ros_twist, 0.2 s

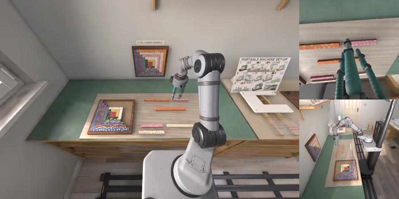R 590 -42 864, -1 2 -100, 64 -77 -2, 48. Base. Head 0 50. Camera 17 168 1519, 64 0 -77, 0 -100 0

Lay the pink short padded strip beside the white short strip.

twist: {linear: {x: 0.058, y: -0.176, z: -0.023}, angular: {x: -0.01, y: -0.02, z: -0.55}}
gripper: {position: 0.048}
cmd_vel: {linear: {x: 0.000, y: 0.000}, angular: {z: 0.00}}
head: {pan: 0.00, tilt: 0.00}
